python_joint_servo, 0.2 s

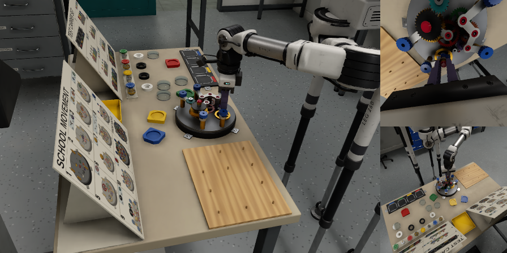R joints -72 107 86 136 75 81 -44, 568 9 89, -1 0 -100, -34 -94 0, 15. Torso joints 636. Base. Camera 920 882 702, -21 -77 -61, -97 24 4
arm.servo_j([-1.248, 1.861, 1.504, 2.376, 1.313, 1.409, -0.771])
arm.gripper.move(0.015)
torso.move(0.636)
base.move(0.000, 0.000, 0.000)

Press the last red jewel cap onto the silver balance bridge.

arm.servo_j([-1.251, 1.857, 1.504, 2.377, 1.316, 1.403, -0.769])
arm.gripper.move(0.030)
